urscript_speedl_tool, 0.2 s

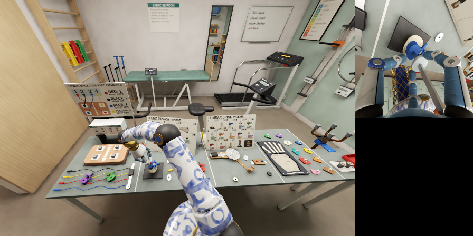R -202 706 454, 32 95 3, 94 -32 8, 43, tips 0 -26 145, 31 14 146, -27 12 146. Base. Camera 852, 0 61 79, 100 0 0

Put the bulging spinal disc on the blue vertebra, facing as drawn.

speedl(in_tool([-0.001, -0.038, 0.109, 0.00, 0.00, 0.00]), a=5)
rq_move(205)
set_thumb([0.000, 0.000, 0.000])
set_index([0.000, 0.000, 0.000])
set_middle([0.000, 0.000, 0.000])
set_base([0.000, 0.000, 0.00])
